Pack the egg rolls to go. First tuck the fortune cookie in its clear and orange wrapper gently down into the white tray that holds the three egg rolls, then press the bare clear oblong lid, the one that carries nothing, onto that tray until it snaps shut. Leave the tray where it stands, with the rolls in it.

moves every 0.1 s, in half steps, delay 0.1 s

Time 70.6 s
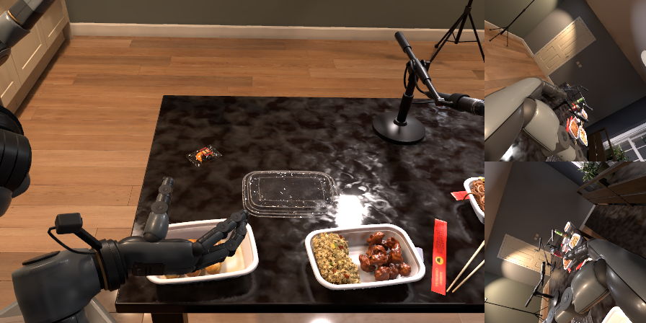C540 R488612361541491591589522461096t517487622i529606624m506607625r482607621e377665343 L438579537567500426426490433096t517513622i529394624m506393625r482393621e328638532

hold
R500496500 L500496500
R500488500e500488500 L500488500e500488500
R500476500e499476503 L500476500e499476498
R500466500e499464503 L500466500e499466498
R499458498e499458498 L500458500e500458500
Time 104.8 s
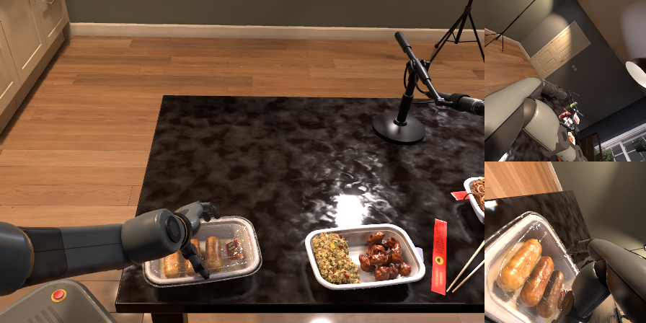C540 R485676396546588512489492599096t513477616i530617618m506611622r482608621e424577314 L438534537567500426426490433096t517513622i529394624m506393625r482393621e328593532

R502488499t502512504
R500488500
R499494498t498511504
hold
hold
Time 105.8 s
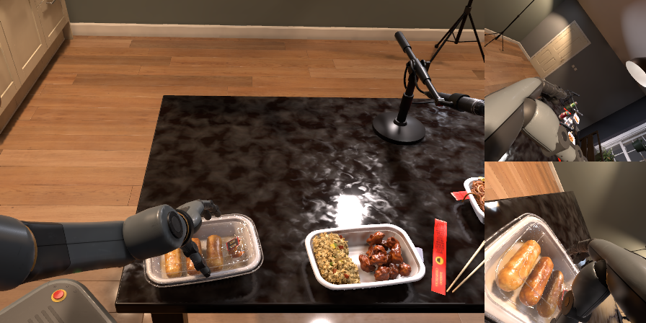C540 R485674396546588511489493599096t513477617i530617618m506611622r482608621e425575314 L439534537567500426426490434096t517513622i529394624m506393625r482393621e328593532

Rt500503501i500497501m500499500
Rt500499500i500501500m500501500r500501500
R499502498t500498499i500501499m500501499r500502499
Rt500497499i500501499m500502499r500502499
Rt500497498i500501498m500503498r500503498
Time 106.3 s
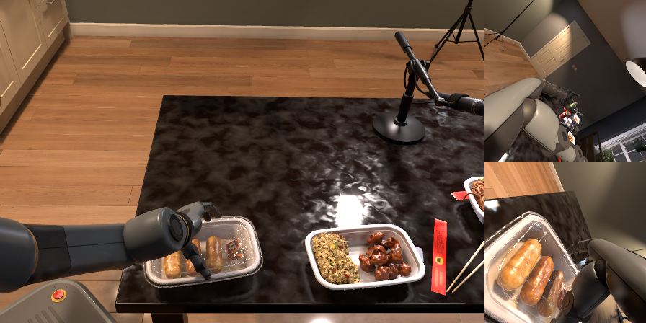C540 R485675396546588511488493599096t513476616i531619616m506612622r482609621e425576315 L438534537567500426426490433096t517513622i529394624m506393625r482393621e328593532

Rt501495496i501506495m500508495r499507495
Rt502490492i501510490m500514489r498516488
Rt503489492i501510491r498519486
Rt503492493m500511491r499513489
Rt502496496i500502498r499506494
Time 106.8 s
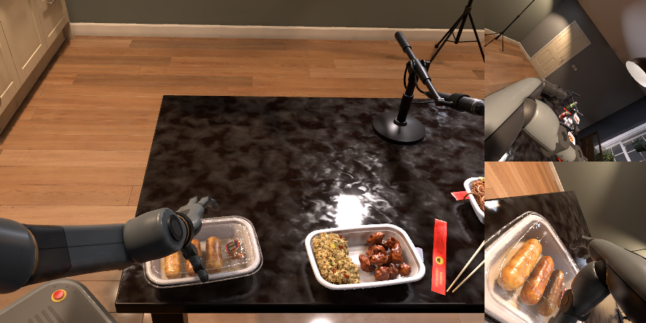C540 R485675395546588511489493599096t515465609i532629607m506626611r480627608e425576315 L438534537567500426426490433096t517513622i529394624m506393625r482393621e328593532

hold
Rr500501499
Ri500500501
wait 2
R500482500
R500468500
R500470500
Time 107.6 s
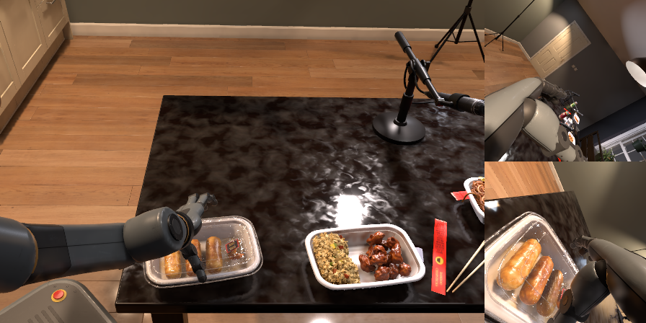C540 R485674396546588511489493599096t517463606i532630607m506631607r480630604e425575314 L439534537567500426426490433096t517513622i529394624m506393625r482393621e328593532

R502478499
R502480499
R504480500
R508476503501500497500
R507474505e489506497
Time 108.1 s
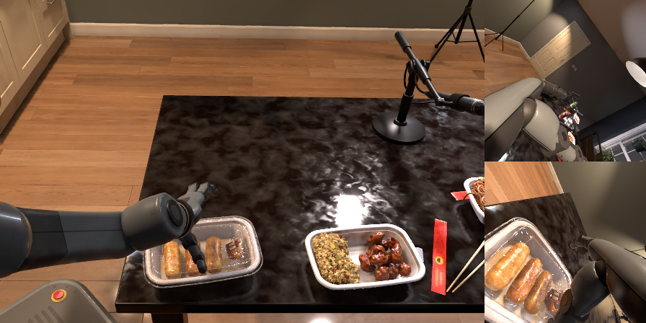C540 R486667395546588511489493599096t517463606i532630607m506631607r480630604e425568314 L438534537567500426426490433096t517513622i529394624m506393625r482393621e328593532

R504476498e477518494
R506472490e466518491
R512466485499500503500e468522494
R518460486e468520494
R533456478e480510497
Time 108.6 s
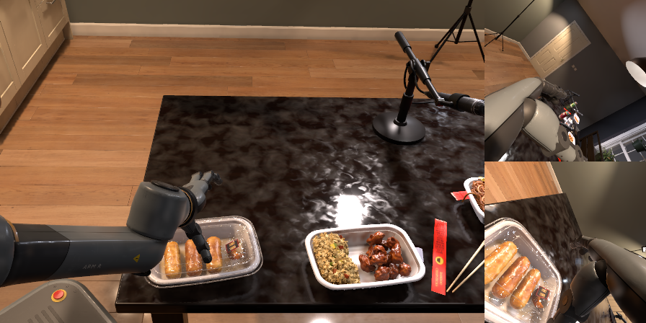C540 R488659394546588511488493599096t517463606i532630607m506631607r480630604e419571312 L438534536567500426426490434096t517513622i529394624m506393625r482393621e328593533

R553452463e488512499
R565456452e490532503
R573468446500500500500e497548506
R570480445e507556512
R565488448e514546513
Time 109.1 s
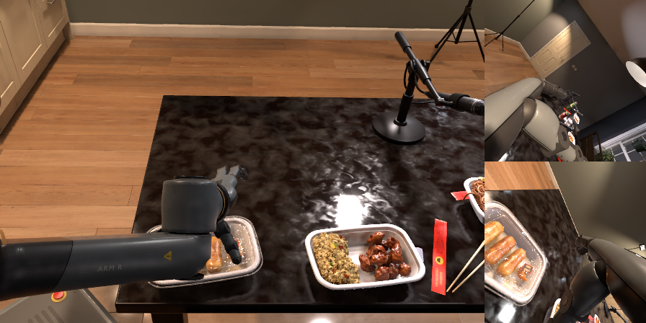C540 R502647384546588511489493599096t517463606i532630607m506631607r480630604e415579312 L438534537567500426426490433096t517513622i529394624m506393625r482393621e328593532

R558494451e524528512
R550496458
R535498472
hold
R502500499
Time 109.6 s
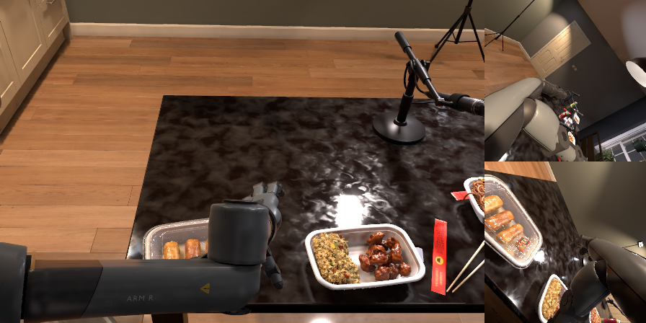C540 R517645372545588511489493599096t517463606i532630607m506631607r480630604e421586315 L439534537567500426426490433096t517513622i529394624m506393625r482393621e328593533

hold
hold
hold
hold
hold
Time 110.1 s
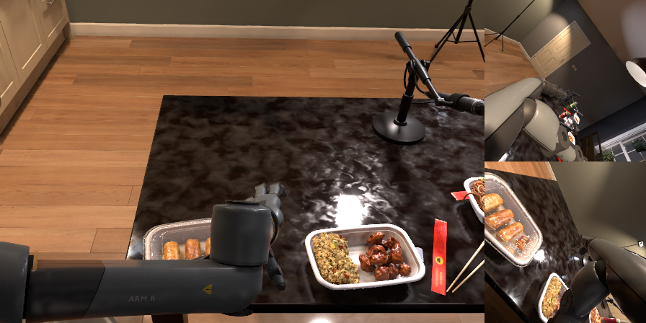C540 R517645371546588511489493599096t517463606i532630607m506631607r480630604e421586315 L438534537567500426426490433096t517513622i529394624m506393625r482393621e328593533

hold
hold
hold
hold
hold
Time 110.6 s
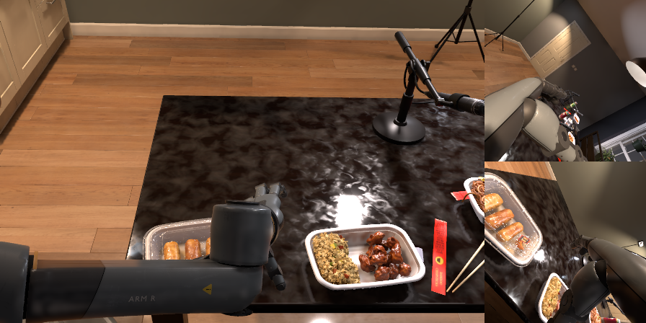C540 R517645371546588511489493599096t517463606i532630607m506631607r480630604e421586315 L438534537567500426426490433096t517513622i529394624m506393625r482393621e328593533

done
